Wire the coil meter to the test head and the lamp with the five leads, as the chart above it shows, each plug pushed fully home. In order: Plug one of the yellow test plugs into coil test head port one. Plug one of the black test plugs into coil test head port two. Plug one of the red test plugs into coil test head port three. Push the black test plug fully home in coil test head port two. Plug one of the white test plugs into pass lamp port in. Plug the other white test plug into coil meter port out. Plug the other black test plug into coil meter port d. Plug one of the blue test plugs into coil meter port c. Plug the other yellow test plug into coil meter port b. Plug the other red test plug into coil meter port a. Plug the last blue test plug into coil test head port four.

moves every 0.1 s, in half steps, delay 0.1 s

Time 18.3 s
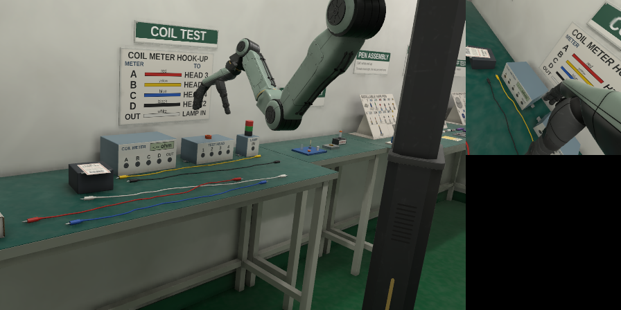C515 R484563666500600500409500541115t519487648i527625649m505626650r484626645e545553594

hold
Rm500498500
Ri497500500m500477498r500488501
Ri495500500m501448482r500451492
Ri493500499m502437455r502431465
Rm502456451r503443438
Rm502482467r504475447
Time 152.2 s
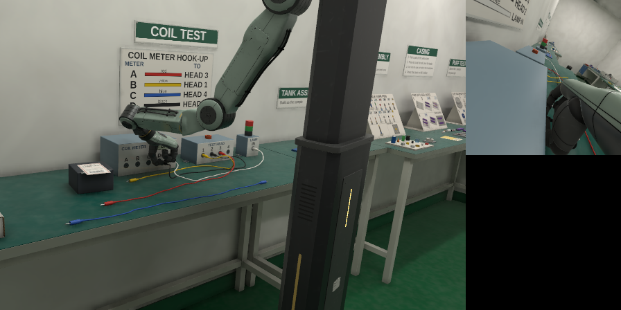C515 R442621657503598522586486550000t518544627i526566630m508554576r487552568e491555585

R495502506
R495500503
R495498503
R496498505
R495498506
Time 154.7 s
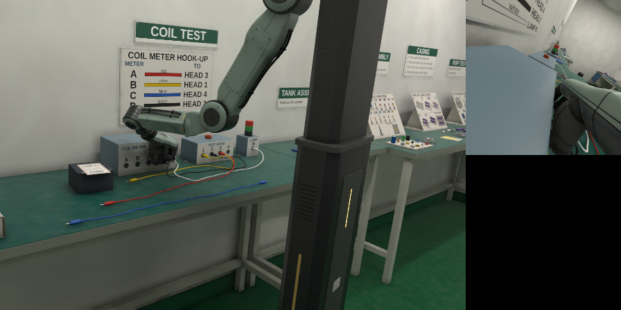C515 R440621660499598522577487562000t517544627i526566631m508554576r487552568e493556584

R496498499t500501500i500499500
R497500497t500499500i501500500
R500500497i501500500
R509500489497498500500t500499499i500500499
R518500481496496502500t500499499i500500499
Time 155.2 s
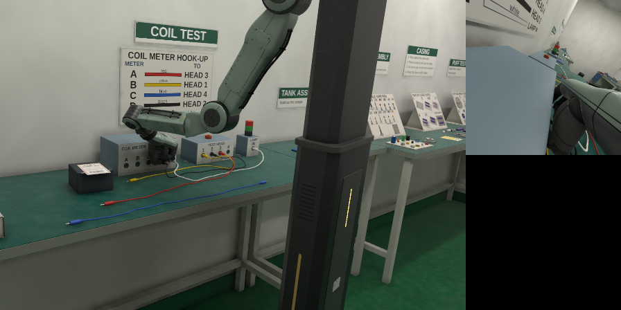C515 R440621659499598522576487563000t517542628i526568632m508554576r487552568e494557583

R521506481496494502500t500495500i500505499m500500501r500500501
R518510484497496500500t503493501i499507500m500499506r500498505
R510508490497498500500t504496501i498505500m500498509r500499506
R501506498t503500501m500498509r500499506
Rt502502501m500500507r500499506
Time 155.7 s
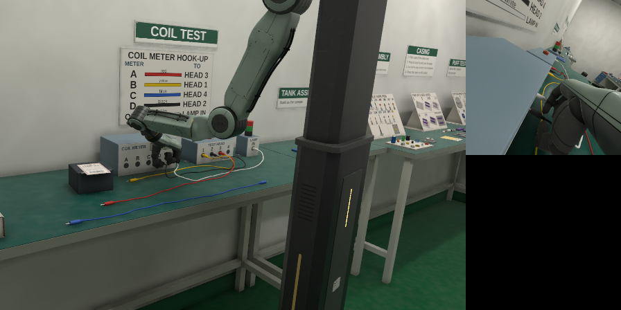C515 R444622655497598519574490566008t521536628i524574631m508552584r487551573e500560580

Rr500498505
Rr500498504
Rt501503500i500497500m500500501
Rt500504500i500495500
Rt500504500i500495500
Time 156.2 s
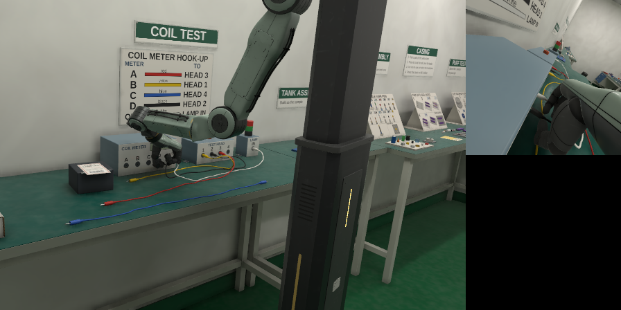C515 R444623655497598518574490566004t522540629i524573631m508552589r487548580e500560580

Rt500503500i501495500
Rt500503500i500495500
Rt500503500i500495500
Rt500499500i500495500
Rt501505497i501494497m500500499r500500499
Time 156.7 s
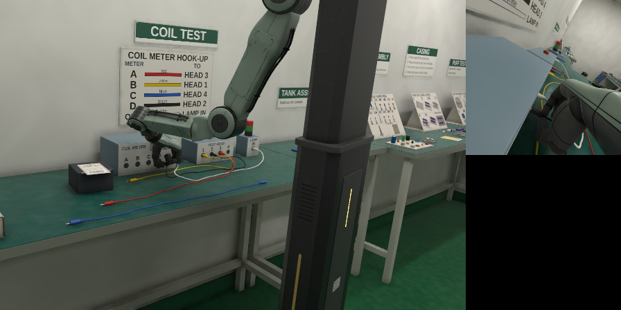C515 R444623655497598518574490566000t522543629i525566631m508552589r487548580e500560580

Rt502512493i502489493m500500496r500500496
Rt502518491i503486490
Ri503486491m500500496r500500496
Rt502516492i503485491m500500496r500500497
Rm500500496r500500497
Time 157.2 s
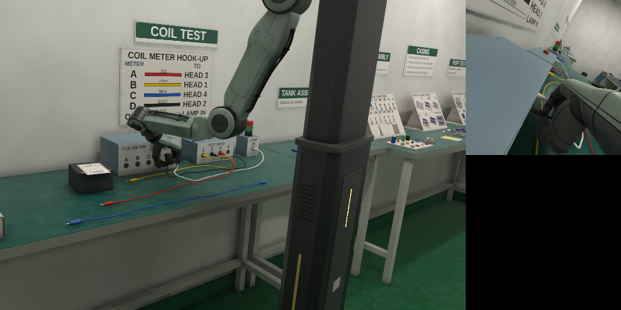C515 R444623655497598518575490566000t522547627i525564630m508552584r487548575e500560580

R498498499m500500496r500501497
Rt502513494i503485491m500500496r500501497
R497490500t503514493m500500496r500501497
R496490502i503485491r500501497
R493490505t503515492i503484490m500501498
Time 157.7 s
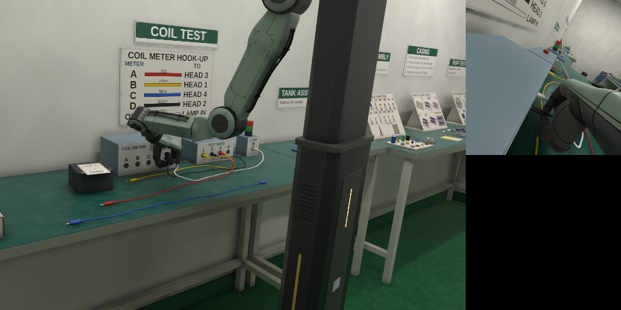C515 R444623655497598518575490566000t522550627i525562630m508553578r487549570e500560580

R491490505r500501498
R488490508m500501499r500502499
R487490510t504516491i504483488
R484490510
R481490511i504483488
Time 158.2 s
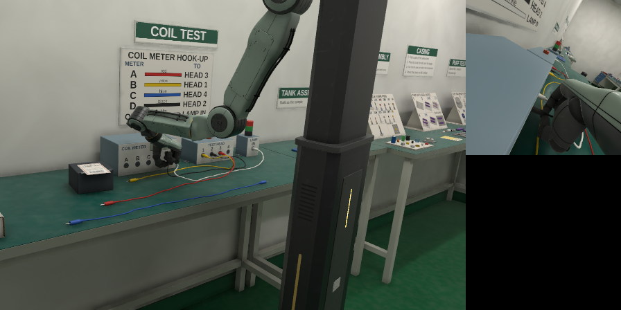C515 R444623655498598518575490566000t520550628i525562631m508554576r487552568e500559580

R480490512
R479488514
R480488515
R481488518
R481488518
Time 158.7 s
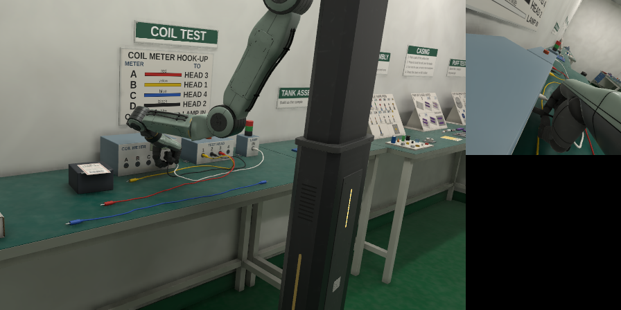C515 R443623655498598518575490566000t520550628i525562631m508554576r487552568e499559581

R481488518
R481490518
R479492519
R476492517t505516490i504483488
hold
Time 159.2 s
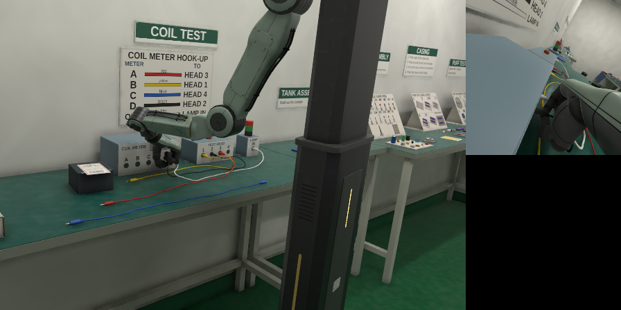C515 R443624656497598518575490566000t519551628i525561631m508554576r487552568e499559581

R481486508t506516490i504483488
hold
R489482507
R493482505
R499482502
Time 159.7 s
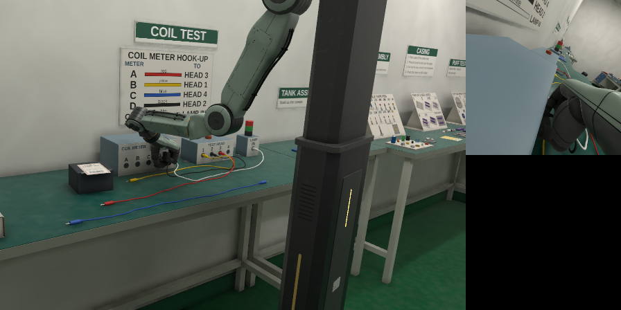C515 R442624657497598518575490566000t518551629i525561631m508554576r487552568e497558582

R503484497
R505484494t506517489
R506484492
R508484491i504482486
hold
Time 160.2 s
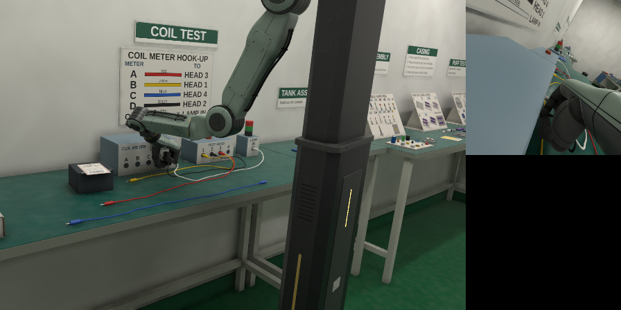C515 R442624656497598518574490566000t518550629i525561632m508554576r487552568e499559581

R505486494t506518489
hold
Rt504500500i500502499m500499505r500498504
Rt507518489i504483486m500499504r500498503
R500490497i504482486m500500501r500500501
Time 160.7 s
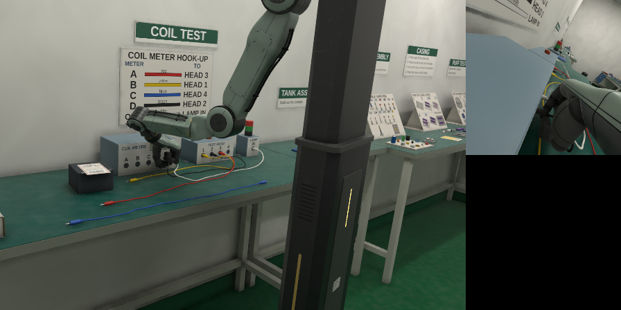C515 R443623656497598518574490566000t519551629i525562632m508553579r487551570e499559581

R500498500m500501498r500501498
R498500499t506515490i503484488m500500499r500501499
R500500497t505504495i501495494m500499504r500499504
Rt503492500i499508499m500500507r500497508
R503498497t502488501i498513499m500500507r500497508
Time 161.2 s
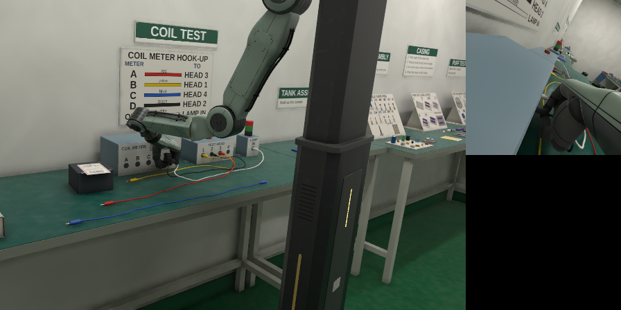C515 R443624656497598518574490566000t519550628i525562631m508553580r487550572e499559581

Rt502489502m499500505r500499506
R504498495t501494500i499507500m499500504
Ri500502500m500500503
hold
R500498500t501500500i500499500m500500502
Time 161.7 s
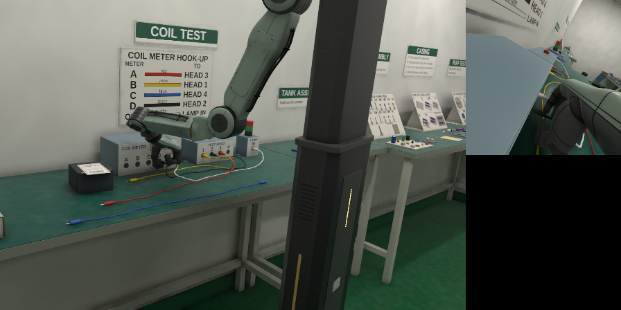C515 R443623655497598518574490566006t522539628i524575630m508553588r487548580e500560580

hold
R501496498
R501494498
R500494500
hold
